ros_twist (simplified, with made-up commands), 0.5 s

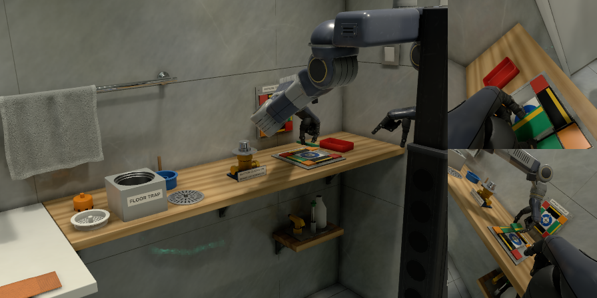R 243 -235 936, 32 19 -93, 80 46 37, 63, tips 15 -6 125, 15 100 125, 6 44 75, -10 41 66, -21 39 60. L 491 -80 899, -1 18 -98, -3 98 18, 21, tips 16 -22 124, 15 -72 125, 7 -45 63, -10 -43 56, -22 -42 51. Base. Camera -811 1107 1400, 81 -50 -29, -54 -84 -5

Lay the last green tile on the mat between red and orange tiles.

right_twist: {linear: {x: 0.000, y: -0.002, z: 0.000}, angular: {x: 0.00, y: 0.00, z: 0.00}}
right_gripper: {position: 0.063}
right_thumb: {thumb_x: 0.000, thumb_y: 0.000, thumb_z: 0.000}
right_index: {index_x: 0.000, index_y: 0.000, index_z: 0.000}
right_middle: {middle_x: 0.000, middle_y: 0.000, middle_z: 0.000}
right_ring: {ring_x: 0.000, ring_y: 0.000, ring_z: 0.000}
right_little: {little_x: 0.000, little_y: 0.000, little_z: 0.000}
left_twist: {linear: {x: 0.024, y: -0.172, z: -0.067}, angular: {x: 0.06, y: 0.00, z: -0.07}}
left_gripper: {position: 0.006}
left_thumb: {thumb_x: -0.002, thumb_y: 0.000, thumb_z: 0.000}
left_index: {index_x: 0.000, index_y: 0.000, index_z: 0.000}
left_middle: {middle_x: 0.000, middle_y: 0.000, middle_z: 0.000}
left_ring: {ring_x: 0.000, ring_y: 0.000, ring_z: 0.000}
left_little: {little_x: 0.000, little_y: 0.000, little_z: 0.000}
cmd_vel: {linear: {x: 0.000, y: 0.000}, angular: {z: 0.000}}
